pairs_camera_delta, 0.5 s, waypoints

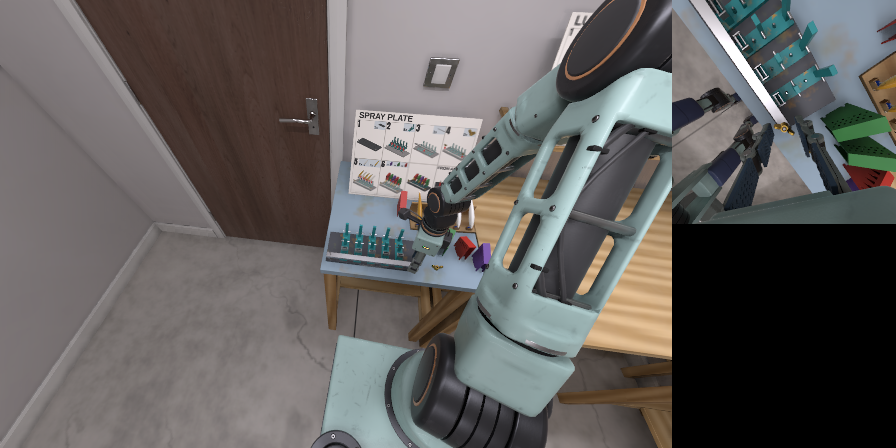R 242 113 771, 0 59 81, 43 -73 53, 39. Base. Camera 741, 0 -59 -81

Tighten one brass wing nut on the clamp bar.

position x=+1 y=+0 z=+0 rotation rx=+0.3 ry=+5.0 rz=+7.2 grip=-39 | base forward=+0 left=+0 turn_left=+0.0
